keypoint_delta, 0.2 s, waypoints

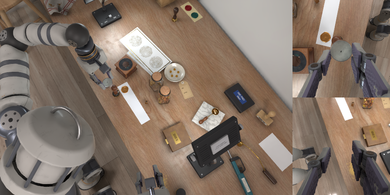R 8 735 9, -12 81 58, 98 0 20, 38. L -152 826 354, 21 96 -19, -71 1 -71, 37. Camera 1707, 0 95 32, 100 0 0

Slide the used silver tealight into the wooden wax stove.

R500500500500500500500500500 L494509556502500501500498490
